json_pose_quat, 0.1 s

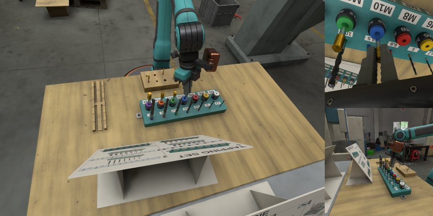R 431 -94 112, 24 9 -97, -34 94 0, 7. Camera 751 -438 627, -46 33 -83, 45 89 11
{"arm": {"position": [0.431, -0.094, 0.112], "rotation": [0.129, -0.174, 0.976, 0.022], "gripper": 0.007}}

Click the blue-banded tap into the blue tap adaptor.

{"arm": {"position": [0.431, -0.094, 0.104], "rotation": [0.130, -0.173, 0.976, 0.021], "gripper": 0.000}}
